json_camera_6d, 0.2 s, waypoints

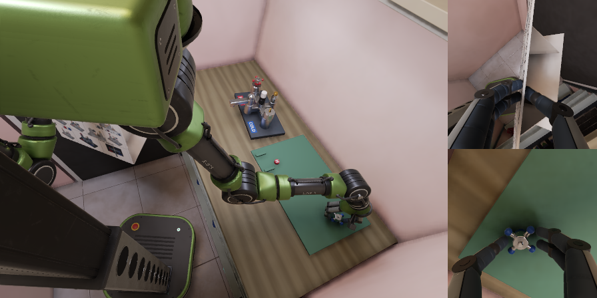R 433 260 816, -8 56 82, -92 -36 16, 45, tips 0 -32 145, 12 30 147, -12 30 146. L -563 -189 800, -36 54 76, 35 -67 65, 0, tips 0 7 144, 12 -6 146, -12 -7 146. Base. Camera 1671, 8 -56 -82
{"right": {"position": [0.433, 0.260, 0.816], "rotation": [-0.386, 0.744, -0.546, -0.919, -0.362, 0.157], "gripper": 0.045, "thumb": [0.000, -0.032, 0.145], "index": [0.012, 0.030, 0.147], "middle": [-0.012, 0.030, 0.146]}, "left": {"position": [-0.563, -0.189, 0.800], "rotation": [-0.862, -0.504, -0.052, 0.354, -0.672, 0.650], "gripper": 0.000, "thumb": [0.000, 0.007, 0.144], "index": [0.012, -0.006, 0.146], "middle": [-0.012, -0.007, 0.146]}, "base": [0.000, 0.000, 0.000]}

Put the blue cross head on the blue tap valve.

{"right": {"position": [0.433, 0.260, 0.817], "rotation": [-0.386, 0.744, -0.545, -0.919, -0.361, 0.157], "gripper": 0.043, "thumb": [0.000, -0.030, 0.145], "index": [0.012, 0.028, 0.147], "middle": [-0.012, 0.028, 0.146]}, "left": {"position": [-0.562, -0.189, 0.799], "rotation": [-0.862, -0.504, -0.051, 0.355, -0.673, 0.649], "gripper": 0.000, "thumb": [0.000, -0.017, 0.130], "index": [0.012, 0.016, 0.133], "middle": [-0.012, 0.017, 0.132]}, "base": [0.000, 0.000, 0.000]}
